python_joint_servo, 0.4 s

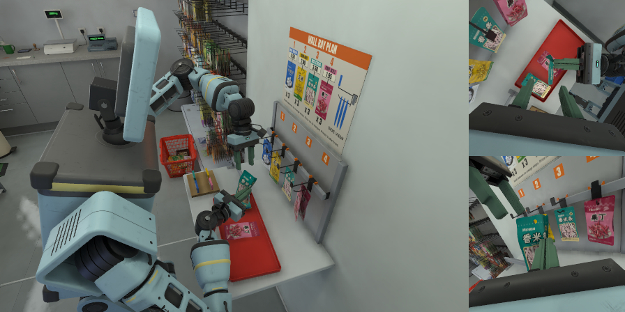R joints 54 31 -75 128 -38 -56 -101, 450 8 1012, 87 50 1, 50 -86 -10, 1. L joints 139 30 -112 103 122 -64 173, 459 69 1092, -1 -28 -96, -94 -32 11, 50. Torso joints 463. Base. Camera 207 -622 1674, 24 77 -59, 96 -29 0
right.servo_j([0.949, 0.537, -1.308, 2.238, -0.660, -0.976, -1.754])
right.gripper.move(0.001)
left.servo_j([2.423, 0.518, -1.963, 1.797, 2.126, -1.121, 3.013])
left.gripper.move(0.050)
torso.move(0.463)
base.move(0.000, 0.000, 0.000)

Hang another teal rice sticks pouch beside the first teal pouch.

right.servo_j([0.951, 0.538, -1.307, 2.240, -0.659, -0.977, -1.756])
left.servo_j([2.421, 0.432, -2.083, 1.699, 2.332, -1.090, 3.007])
